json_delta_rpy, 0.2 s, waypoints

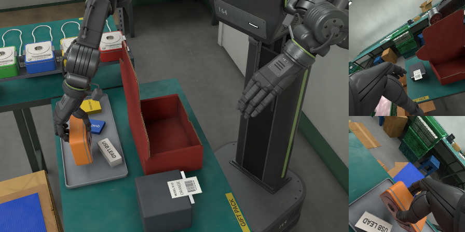R 654 -51 106, -26 8 -96, 92 -29 -28, 39, tips 13 14 105, 18 67 105, 4 64 106, -11 60 102, -23 60 92. L 399 301 283, -3 -18 -98, -98 17 0, 81, tips 13 10 103, 18 -89 104, 3 -90 105, -11 -90 102, -24 -88 86. Base. Camera 1009 725 852, -50 -57 -65, -75 66 -1

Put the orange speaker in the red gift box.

{"right": {"position": {"x": -7.1, "y": -13.0, "z": 38.2}, "rotation": {"roll": 0.3, "pitch": 0.4, "yaw": 3.5}, "grip": 0.30, "thumb": {"thumb_x": 1.5, "thumb_y": 26.2, "thumb_z": -7.3}, "index": {"index_x": -0.6, "index_y": -16.4, "index_z": -3.0}, "middle": {"middle_x": 0.2, "middle_y": -9.6, "middle_z": -2.3}, "ring": {"ring_x": 0.3, "ring_y": -2.4, "ring_z": -0.4}, "little": {"little_x": 0.1, "little_y": -0.1, "little_z": 0.0}}, "left": {"position": {"x": -0.2, "y": 0.0, "z": 0.1}}}
